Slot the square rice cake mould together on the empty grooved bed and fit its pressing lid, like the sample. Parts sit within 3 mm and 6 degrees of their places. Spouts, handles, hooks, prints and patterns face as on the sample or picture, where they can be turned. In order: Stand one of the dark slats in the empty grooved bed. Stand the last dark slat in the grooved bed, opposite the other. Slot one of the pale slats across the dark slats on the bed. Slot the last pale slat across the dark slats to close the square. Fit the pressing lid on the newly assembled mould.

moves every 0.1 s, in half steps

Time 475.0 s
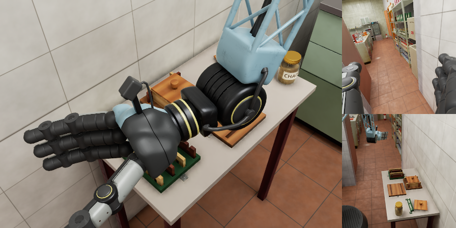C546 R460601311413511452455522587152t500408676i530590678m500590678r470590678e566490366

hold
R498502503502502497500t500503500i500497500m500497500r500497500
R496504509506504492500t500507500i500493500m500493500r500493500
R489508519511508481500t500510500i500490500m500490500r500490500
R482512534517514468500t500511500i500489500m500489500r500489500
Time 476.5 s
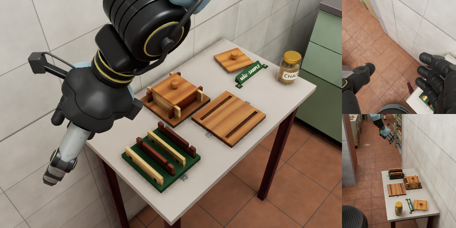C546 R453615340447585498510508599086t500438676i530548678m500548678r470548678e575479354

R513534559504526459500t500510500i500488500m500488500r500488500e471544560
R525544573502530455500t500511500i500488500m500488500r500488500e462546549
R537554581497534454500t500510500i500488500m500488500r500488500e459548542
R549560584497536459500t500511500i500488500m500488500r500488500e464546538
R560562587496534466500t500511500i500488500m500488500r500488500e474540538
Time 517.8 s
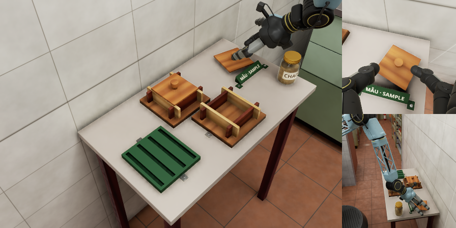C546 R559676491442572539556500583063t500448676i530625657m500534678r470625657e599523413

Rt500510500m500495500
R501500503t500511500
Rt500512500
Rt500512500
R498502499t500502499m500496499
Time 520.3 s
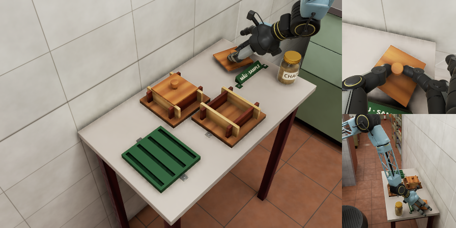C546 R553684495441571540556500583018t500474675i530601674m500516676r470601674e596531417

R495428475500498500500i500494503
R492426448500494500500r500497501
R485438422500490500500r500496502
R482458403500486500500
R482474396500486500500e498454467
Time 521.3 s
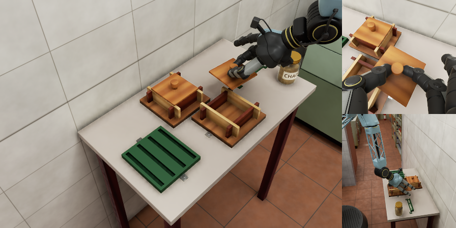C546 R545665448435571528539499592018t500474675i530595676m500516676r470594677e591505398

R483504397499486502500
R484506417497488501500e488496492
R488506439498492499500e495498494
R493506461500494500500e494502498
R496506478499496502500e494506501
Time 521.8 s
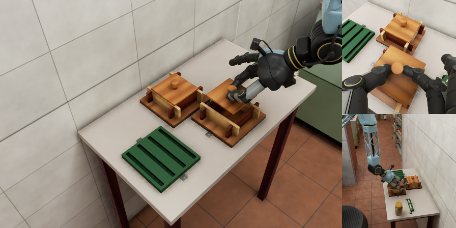C546 R541667428433571522531499595018t500474675i530595676m500516676r470594677e587504396

Re498504503
R501500498
hold
hold
R500508500
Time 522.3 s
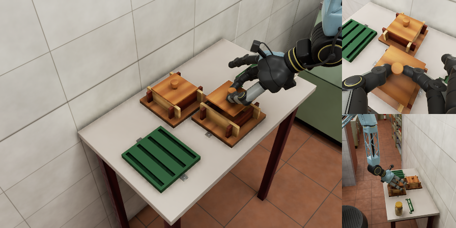C546 R541667427432571521530500595018t500474675i530595676m500516676r470594677e587504396

R499516497501498498500
R499518497
R500518500
R500516500
R500514500
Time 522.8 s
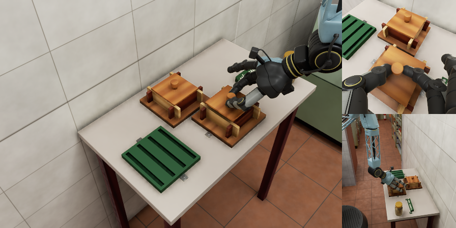C546 R541672427433571521529499596018t500474675i530595676m500516676r470594677e585508399

R501510498
R501508498
R500508500
R500508500
R500506500
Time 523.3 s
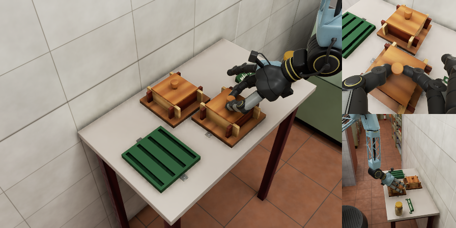C546 R541675427433571521529499596018t500474675i530595676m500516676r470594677e584511400

R500506500
hold
hold
R500504500t500511496m500483493
R498502499t500500501m500499500
Rt500499500m500501500
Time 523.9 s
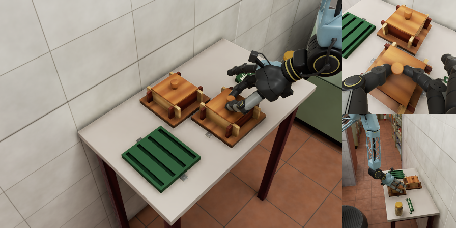C546 R541675426433571521529500596020t500474675i530595676m500517677r470594677e584511400

hold
R500502500t500499500
Rt500499500m500500499
hold
R500492500t500495500m500503500
R501476498t500490500i500513493m500513501r500514493
R508448496t500485500i500519489m500517501r500517491
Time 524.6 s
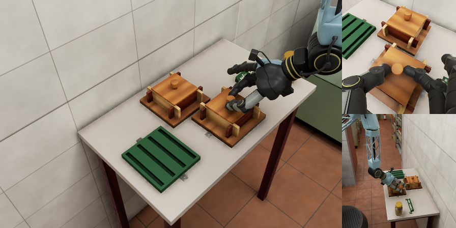C546 R541673426433571521529499596029t500469675i530597676m500522677r470596676e584509399

R519424494t500486500i500523485m500517501r500517490e540428452
R526420494t500487501i500516489m500514501r500514490e548426448
R527430492t500488501i500512491m500512501r500513490e542438453
R519452494t500492500i500507494r500512491
R512472496t500496500i500505496m500505500
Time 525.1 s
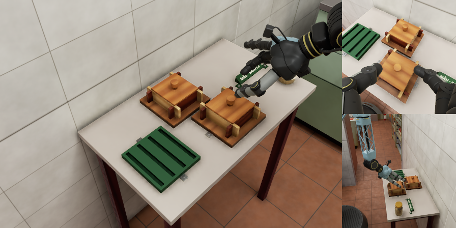C546 R547654424433571521529499596069t500451676i530622659m500543678r470620661e594492387

R506488499t500500499
Rt500502500r500501499
hold
R500500500
Rr500501499
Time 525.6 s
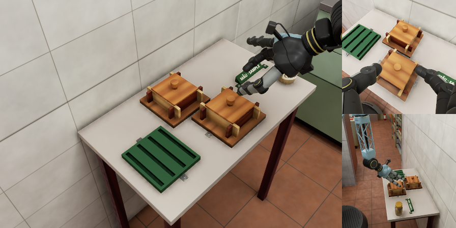C546 R548653424433571521529499596070t500452676i530625657m500545678r470624658e595491385

hold
hold
hold
hold
hold
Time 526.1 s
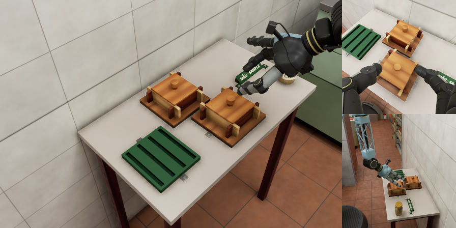C546 R548653424433571521529499596070t500452676i530625657m500545678r470625657e595491385

done
